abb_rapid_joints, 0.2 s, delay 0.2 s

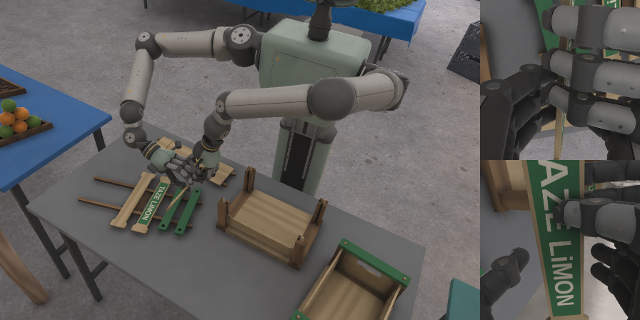R joints 60 76 -84 105 -33 45 39, 449 -212 983, 1 92 -39, 1 39 92, 58, tips 0 -38 144, 23 39 146, 0 37 146, -23 37 146. L joints 111 -9 -113 97 -46 13 -70, 406 -200 997, 0 -27 -96, -1 -96 27, 0, tips 0 11 144, 23 -7 146, 0 -7 146, -23 -6 146. Torso joints 784. Base. Camera 1062 263 1827, -65 -32 -69, -49 87 6
T_ROB_R: MoveAbsJ [59.6,76.0,-83.9,105.0,-32.6,45.4,38.8], vmax, fine, tool0;
T_ROB_R: g_MoveTo 57.7;
T_ROB_R: Set_thumb [0.0,-38.3,144.3];
T_ROB_R: Set_index [23.0,38.9,146.2];
T_ROB_R: Set_middle [0.0,37.1,146.3];
T_ROB_R: Set_ring [-23.0,37.2,146.3];
T_ROB_L: MoveAbsJ [111.4,-9.4,-112.6,97.0,-45.8,12.6,-70.0], vmax, fine, tool0;
T_ROB_L: g_MoveTo 0.0;
T_ROB_L: Set_thumb [0.0,10.8,143.8];
T_ROB_L: Set_index [23.0,-7.5,146.1];
T_ROB_L: Set_middle [0.0,-6.9,145.9];
T_ROB_L: Set_ring [-23.0,-6.0,146.3];
Set_torso [783.9];
Set_base [0.0,0.0,0.0];

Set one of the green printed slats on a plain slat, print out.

T_ROB_R: MoveAbsJ [60.2,77.4,-83.6,104.1,-34.3,47.5,37.7], vmax, fine, tool0;
T_ROB_R: g_MoveTo 93.6;
T_ROB_R: Set_thumb [0.0,-57.9,144.9];
T_ROB_R: Set_index [23.0,56.0,146.7];
T_ROB_R: Set_middle [0.0,55.7,146.9];
T_ROB_R: Set_ring [-23.0,55.1,146.6];
T_ROB_L: MoveAbsJ [111.3,-7.3,-111.9,98.5,-47.3,12.7,-66.2], vmax, fine, tool0;
T_ROB_L: Set_thumb [0.0,-12.0,129.7];
T_ROB_L: Set_index [23.0,6.9,139.2];
T_ROB_L: Set_middle [0.0,6.5,139.4];
T_ROB_L: Set_ring [-23.0,9.3,139.3];
Set_base [0.1,0.1,0.0];
